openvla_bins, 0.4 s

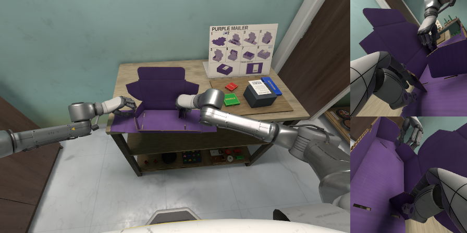R 37 -31 799, -3 29 96, -93 -37 8, 0, tips 18 45 132, 18 57 135, 7 49 68, -11 47 60. L -224 -25 796, 47 28 84, -72 68 17, 15, tips 16 -35 134, 25 -65 135, 7 -67 136, -12 -67 132. Base. Head -5 52. Camera 1476, 0 -61 -79

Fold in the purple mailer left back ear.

127 132 127 128 128 128 0 128 128 128 128 128 128 128 128 128 128 128 128 148 136 121 124 113 121 38 128 128 128 128 127 128 128 128 128 128 128 128 128 128 128 128 128
